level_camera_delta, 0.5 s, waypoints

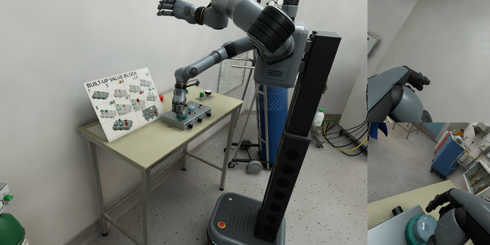R 11 571 1178, 0 100 1, -19 1 -98, 51, tips 17 0 124, 28 92 125, 6 44 76, -13 40 67. L -38 54 1098, -43 21 88, 88 32 35, 96, tips 17 13 122, 29 -106 123, 6 -107 125, -18 -107 121. Base. Camera 1493, 2 47 88, 100 -5 0

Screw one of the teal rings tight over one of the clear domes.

R500501501500500500493t500505500i500496500m500500499r500500500 L501499501499500500500 B500500500
